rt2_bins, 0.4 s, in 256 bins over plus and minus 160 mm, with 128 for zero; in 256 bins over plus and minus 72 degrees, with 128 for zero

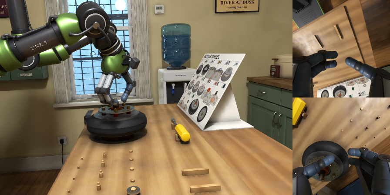R 458 -121 145, 0 1 -100, -66 -75 -1, 28, tips 0 -23 129, 12 22 131, -12 22 131. L 444 359 168, 0 0 -100, 49 87 0, 16, tips 0 17 129, 12 -16 131, -12 -16 131. Base. Camera 486 -800 284, 7 98 -18, 100 -8 -4

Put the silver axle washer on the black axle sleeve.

0 137 54 109 129 127 129 199 128 128 128 128 128 128 128 128 128 128 128 128 128 128 128 222 128 128 128 128 128 128 128 128 128 128 128 128
